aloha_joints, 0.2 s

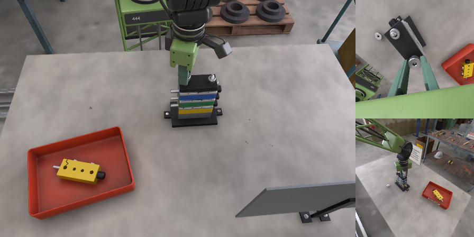R joints -1 26 100 0 54 116, 806 8 166, 0 0 -100, 90 -44 0, 27. Torso joints 631. Base. Camera 1205 -108 638, -52 13 -85, 21 98 3
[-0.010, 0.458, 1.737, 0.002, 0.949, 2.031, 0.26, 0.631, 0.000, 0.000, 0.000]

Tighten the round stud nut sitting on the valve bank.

[-0.010, 0.458, 1.736, 0.003, 0.949, 2.179, 0.21, 0.631, 0.000, 0.000, 0.000]
